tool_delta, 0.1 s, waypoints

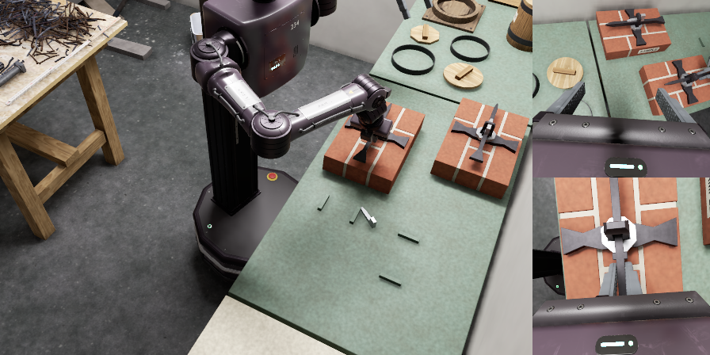R 319 1149 1136, 20 91 37, 88 0 -47, 12. L 479 945 1498, 40 74 -54, -73 -10 -68, 110. Base. Camera 1252, 0 76 65, 100 0 0

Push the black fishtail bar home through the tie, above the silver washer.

R518500508500500499489 L500500500500500500500 B500500500
